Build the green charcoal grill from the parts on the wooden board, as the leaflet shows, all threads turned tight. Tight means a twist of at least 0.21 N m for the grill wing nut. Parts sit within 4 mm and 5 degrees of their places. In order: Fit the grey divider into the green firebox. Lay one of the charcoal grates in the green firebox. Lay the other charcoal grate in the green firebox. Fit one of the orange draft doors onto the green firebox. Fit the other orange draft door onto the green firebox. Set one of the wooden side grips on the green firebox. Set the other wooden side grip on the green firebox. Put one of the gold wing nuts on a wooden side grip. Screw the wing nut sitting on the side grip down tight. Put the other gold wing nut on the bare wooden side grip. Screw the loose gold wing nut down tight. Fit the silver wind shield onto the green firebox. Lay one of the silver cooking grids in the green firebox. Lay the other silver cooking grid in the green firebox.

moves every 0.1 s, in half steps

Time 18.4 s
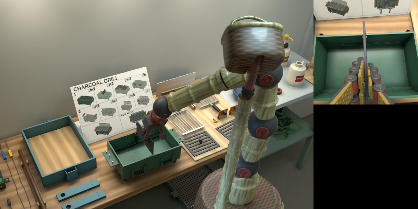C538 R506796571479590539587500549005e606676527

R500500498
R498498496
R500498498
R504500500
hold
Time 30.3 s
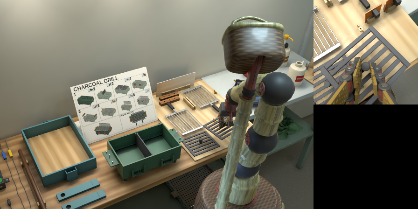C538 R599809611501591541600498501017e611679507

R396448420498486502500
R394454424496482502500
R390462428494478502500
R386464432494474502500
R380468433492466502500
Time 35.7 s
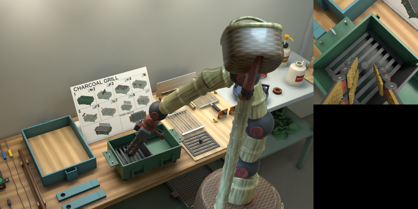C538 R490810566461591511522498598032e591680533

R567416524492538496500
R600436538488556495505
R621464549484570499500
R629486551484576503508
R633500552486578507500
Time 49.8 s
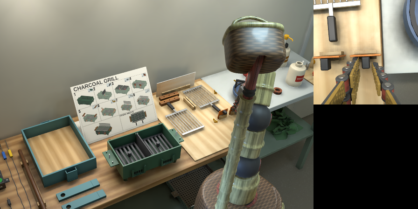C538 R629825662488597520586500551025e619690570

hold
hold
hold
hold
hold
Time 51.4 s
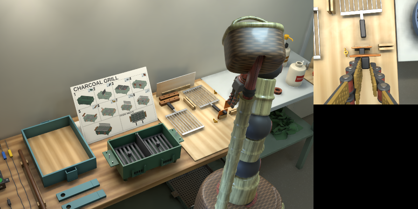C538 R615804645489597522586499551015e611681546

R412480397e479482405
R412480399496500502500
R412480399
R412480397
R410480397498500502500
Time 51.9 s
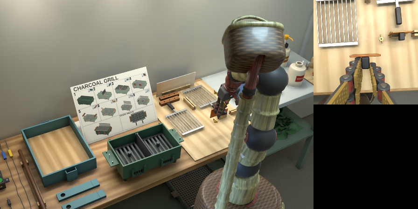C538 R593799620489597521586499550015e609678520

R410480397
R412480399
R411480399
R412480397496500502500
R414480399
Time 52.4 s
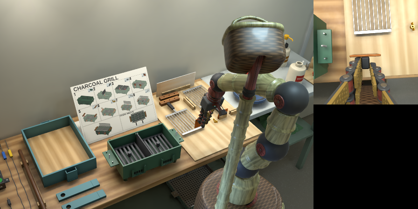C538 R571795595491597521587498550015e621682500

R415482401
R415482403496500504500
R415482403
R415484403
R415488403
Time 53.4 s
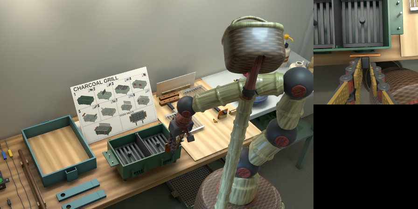C538 R536799555490598520587499549015e633681521

R493546488
R500534496
R502520498
R502508500
hold
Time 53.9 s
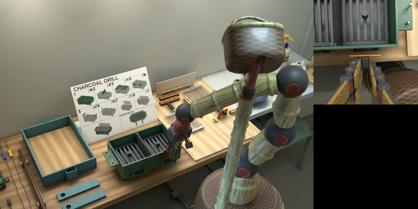C538 R536806554490598519587500549015e628681522

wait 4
R504496500
R504496502
hold
hold
hold
R500502508
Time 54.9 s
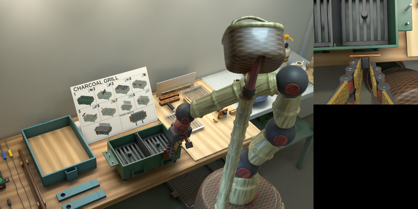C538 R536806555490598519587500549015e628681522

R497506516502502500500
R497512518
R497510512
R498506502
R498502498
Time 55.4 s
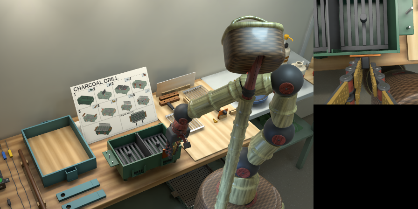C538 R535808558490598519587499549015e623680523

R500502498
R504502498500500502500
hold
R504498500
hold
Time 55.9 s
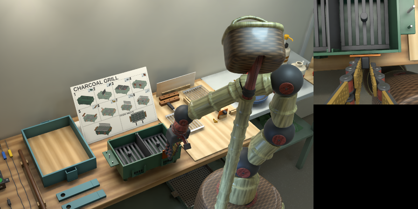C538 R535809557489597520587500549015e623680523

hold
hold
hold
R504510498
R504524498502500500500e480504505
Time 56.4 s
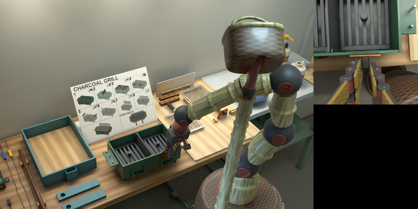C538 R535811557489597520587500549015e623680523

R504536498502500498500e471504508
R502534498e469504508
R504526498e476502507
R504518500500500500512e484502503
hold
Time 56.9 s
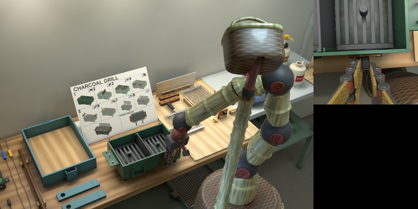C538 R535819557490597521587498549015e617681525

hold
hold
hold
hold
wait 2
R502482500
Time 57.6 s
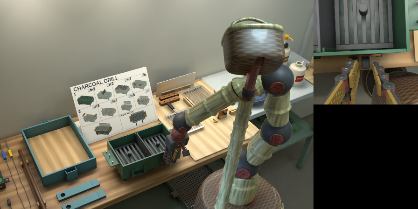C538 R535819557490597520587498549028e616681525

R504464500
R510436507
R521420519502498502500
R544422545504498508500
R568440570505498512503
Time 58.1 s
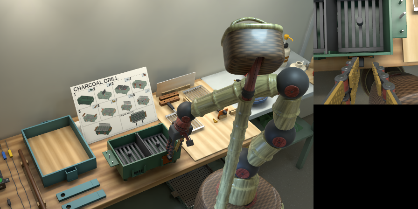C538 R538804561488597521587500550028e631682519

R578468580505500514500
R576488582507500512500
R576504582510500509505
R581510589514500503500
R587514595514500497500
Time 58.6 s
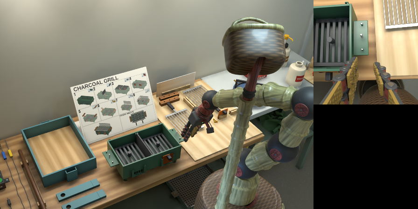C538 R557801581477594526586507551032e636686498

R591516597514502493500
R595518599513504489503
R597518600511504485500
R596518602509504484500
R594518601509502486500
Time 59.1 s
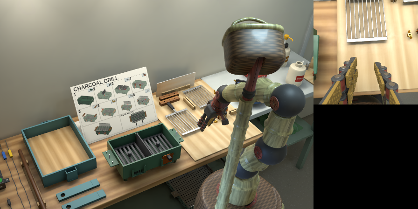C538 R579806605485593534587496550035e617683501

R595518599508502492503
R597516598508500496500
R595516595506500502500
R593518595506498508500
R585520591505498510503
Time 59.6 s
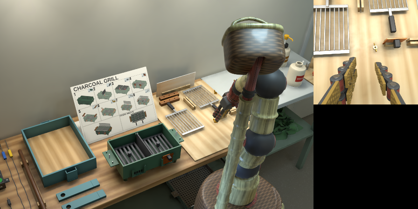C538 R601810630483591538586495551038e608682523

R576520582507498512500
R560520567505498510500
R545518551506500508500
R528514534
R513510519
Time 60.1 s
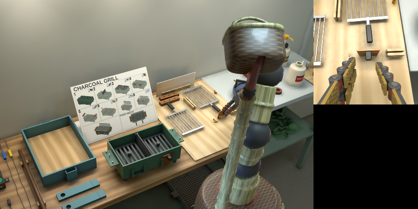C538 R614815646475588540586501552041e612686541

R504504508502500500500
hold
hold
hold
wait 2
R498498496
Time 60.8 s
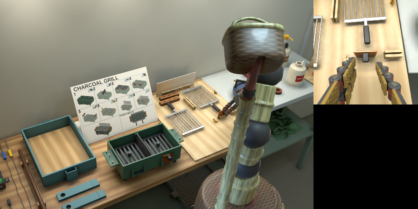C538 R615816647475588541586500552041e613686543

hold
R498498496
hold
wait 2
R498508502500500500484
R496520506
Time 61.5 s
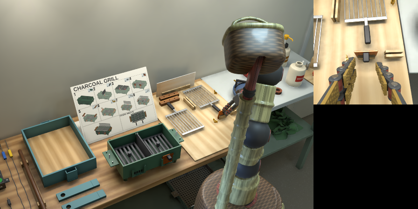C538 R614816647475588541586500552041e613687543

R493532510
R493536514
R491530512
R494522508
R496510504
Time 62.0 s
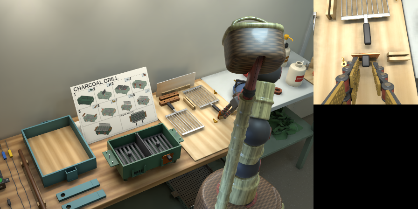C538 R613825650475588541585500552025e614690551

hold
hold
R500496496500498498475
hold
R500496498
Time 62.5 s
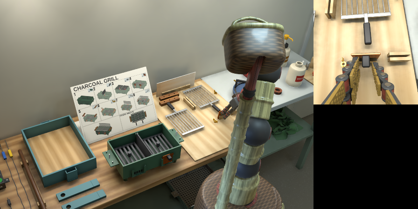C538 R612825650475588541585500553025e614690551

hold
hold
hold
hold
hold
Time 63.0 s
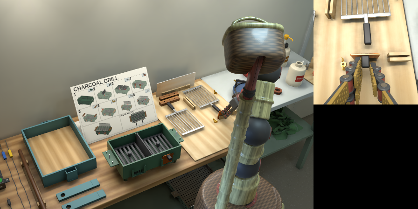C538 R613825651475588540585500553015e614690551

hold
hold
R500480498
R498462496
R494436494
R485426485
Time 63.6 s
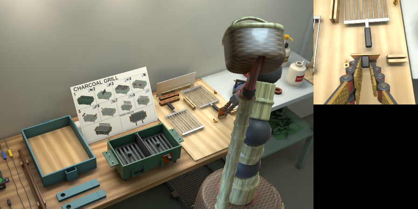C538 R612817650475588541585500552015e613688547

R458434468
R427452446
R404464431500502502500
R394466422
R392468422
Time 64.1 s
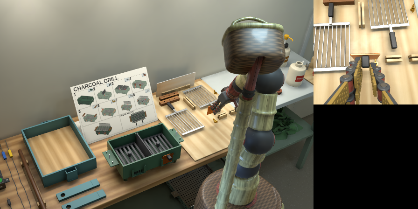C538 R592807635476588541586499551015e608683527

R392468420
R392468420498500502500
R394468418
R395470416
R397472412
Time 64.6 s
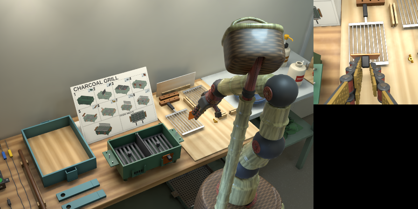C538 R565800615477588542586499550015e615681509

R399472408498500502500e563510477
R403474404e564512496
R405476403e559510513
R408478399
R412480397496500502500
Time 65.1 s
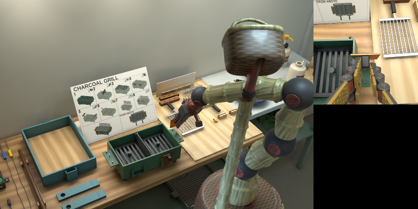C538 R542795592477588542587498550015e631684509

R416482393
R418484391
R420488387
R422488385496500502500
R424488386
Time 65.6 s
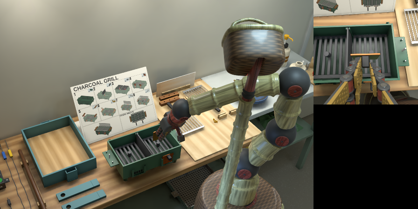C538 R521791565477588542587499549015e630683523

R428490386
R432498390
R439512402498500500500
R447526417
R461540438
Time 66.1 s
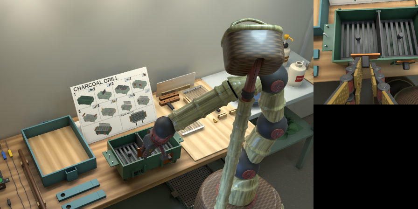C538 R506794540478588542587499549015e612681527

R474548457
R487552475
R495546490498500502500
R500534498
R502518500
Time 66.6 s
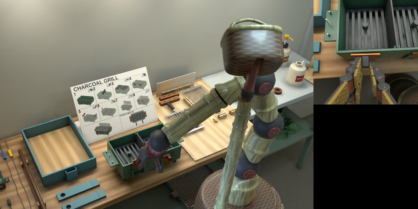C538 R503805536477588541587500549015e601682525

R504506498
hold
hold
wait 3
R504494502
hold
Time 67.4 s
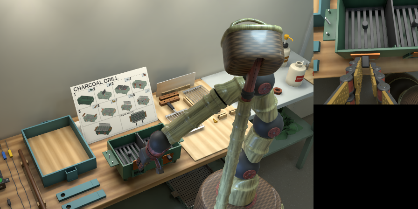C538 R503806536477589541587500549015e601683525

hold
R504496500
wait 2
R501502510e480490497
R499506518502500498500
R497510518
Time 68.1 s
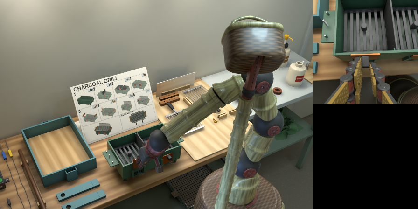C538 R502807539478589541587499549015e599681525

R500512508
R500504500
R500500498
R500500498
R502502500
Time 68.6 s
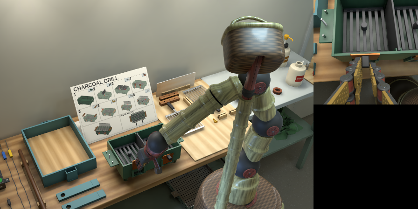C538 R502809539478588541587499549015e596682525

R504500500
hold
hold
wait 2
R502510498
R502524498502498500500
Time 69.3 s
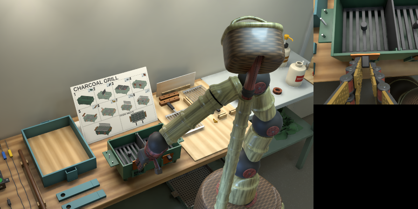C538 R502810539478588541587499549015e596682525

R502536498
R502534498
R504528498500500500500
R504516500500500500512
R504506500
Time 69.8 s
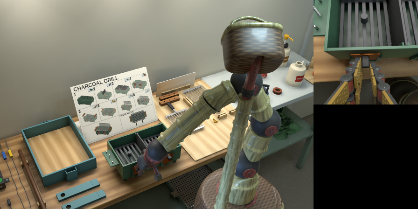C538 R502818539478588542587498549015e590684523

hold
hold
hold
hold
hold
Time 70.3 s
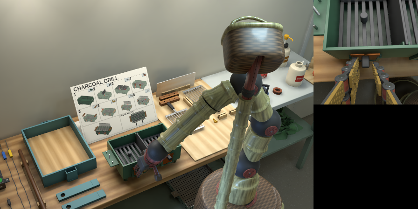C538 R502819539478588542587498549027e590684523

hold
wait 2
R502480500
R504460502500500500503
R507432514
R516418533496500502512
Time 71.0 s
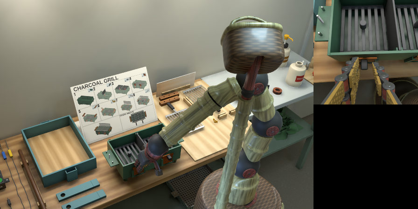C538 R502810540478588542587498550027e595682524

R524424567488498505500
R537448596480496507520
R540472610477494511500
R540488608479494511500
R540496608485496511510
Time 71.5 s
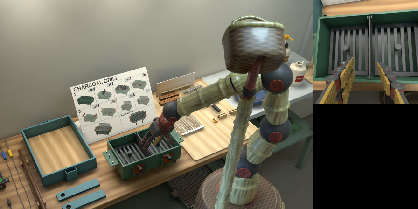C538 R511801564470592524584514552049e615679525

R542498617492498508500
R547498627500500504516
R551500633506500498500
R551502635510502497514
R551504633512502493500
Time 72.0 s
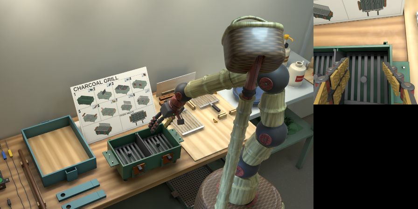C538 R522801596467591524584516553074e612679524

R551504633515504491516
R549506633515504491500
R547508633513504491516
R545510633511502491500
R541514632511502491516
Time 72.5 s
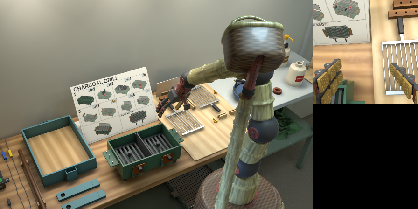C538 R533803629474591533585506552098e601680536

R537520632509502490500
R531526632505502490514
R523534631499502488500
R515544629493500490514
R507552623489500489500
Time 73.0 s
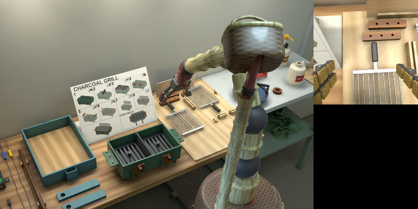C538 R538811662482593531586500552121e591686561

R502556614488500491511
R495558598488500491500
R492554580490498493505
R493546558492500496500
R494534538496500498500
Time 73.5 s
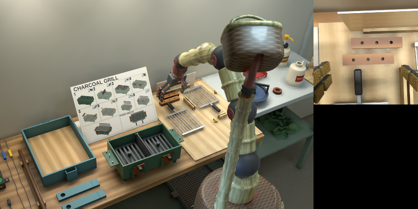C538 R537825684487597521586500552132e582700586

R495520518
R496508506
R498502500
R500500498500500500500
R500498498
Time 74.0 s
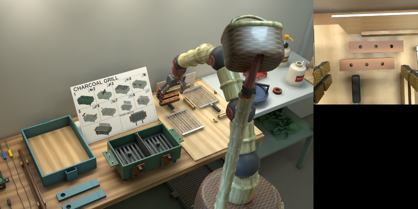C538 R537827685487597521585500552132e581703590

hold
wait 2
R500496496
R498496496
hold
hold
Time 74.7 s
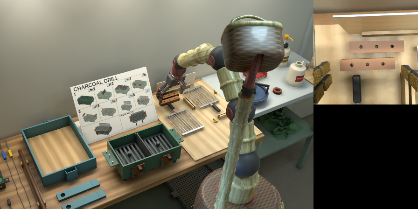C538 R536827685487597521585500552132e581703590

hold
R502508500
R502520502
R502534504
R500536506
